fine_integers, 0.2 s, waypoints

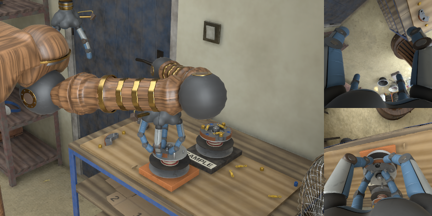R 425 -415 136, -4 -2 -100, 94 34 -5, 41, tips 0 -31 178, 35 -1 179, 0 30 177, -34 1 179. L 665 187 312, 0 0 -100, 0 -100 0, 195, tips 0 110 179, 110 0 179, 0 -110 179, -110 0 179. Camera -689 -1043 900, 79 44 -43, 50 -87 2
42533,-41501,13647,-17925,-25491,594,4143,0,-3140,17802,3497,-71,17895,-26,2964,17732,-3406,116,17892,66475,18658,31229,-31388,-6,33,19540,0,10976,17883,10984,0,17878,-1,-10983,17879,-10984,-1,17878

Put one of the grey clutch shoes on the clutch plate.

42530,-41455,13742,-17933,-25516,335,3814,0,-2940,17802,3097,-72,17795,74,2964,17732,-3106,-84,17792,66440,18772,31229,-31399,-164,30,19540,0,10978,17881,10984,0,17878,-1,-10986,17877,-10984,-1,17878
